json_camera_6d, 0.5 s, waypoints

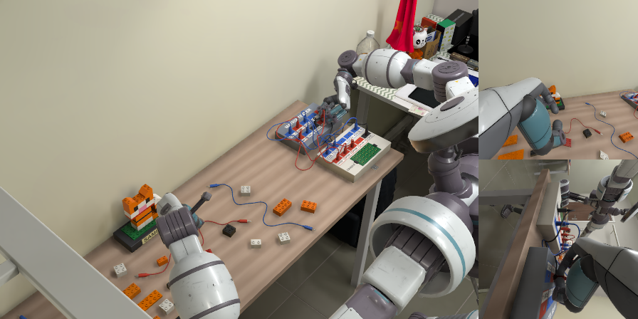R 310 -155 2368, -77 63 14, 31 55 -78, 0, tips 23 44 133, 27 68 136, 8 56 79. L -133 156 1717, 39 30 87, 74 45 -49, 6, tips 24 -39 133, 26 -77 135, 9 -54 93. Camera 1560, -1 -73 -68
{"right": {"position": [0.310, -0.155, 2.368], "rotation": [0.564, 0.552, 0.614, 0.307, 0.550, -0.777], "gripper": 0.000, "thumb": [0.023, 0.044, 0.133], "index": [0.027, 0.068, 0.136], "middle": [0.008, 0.056, 0.079]}, "left": {"position": [-0.133, 0.156, 1.717], "rotation": [0.542, -0.839, 0.043, 0.743, 0.455, -0.491], "gripper": 0.006, "thumb": [0.024, -0.039, 0.133], "index": [0.026, -0.077, 0.135], "middle": [0.009, -0.054, 0.093]}}

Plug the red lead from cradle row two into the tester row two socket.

{"right": {"position": [0.311, -0.146, 2.380], "rotation": [0.565, 0.555, 0.610, 0.306, 0.546, -0.780], "gripper": 0.000, "thumb": [0.026, 0.060, 0.125], "index": [0.030, 0.054, 0.128], "middle": [0.008, 0.055, 0.079]}, "left": {"position": [-0.134, 0.155, 1.718], "rotation": [0.542, -0.839, 0.044, 0.743, 0.454, -0.491], "gripper": 0.006, "thumb": [0.024, -0.039, 0.133], "index": [0.026, -0.077, 0.135], "middle": [0.009, -0.054, 0.093]}}
